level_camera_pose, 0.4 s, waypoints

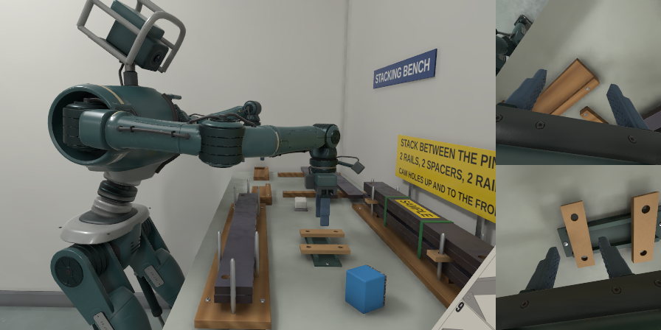R 190 270 802, 1 100 1, -4 1 -100, 56. L 18 196 1354, 0 100 -1, 87 1 49, 86. Base. Camera 335, 0 16 99, 100 1 0
R547568451501600501496501400056 L505549588500600499587501549086 B500500500

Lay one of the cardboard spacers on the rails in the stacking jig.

L507551630499600500578501562086
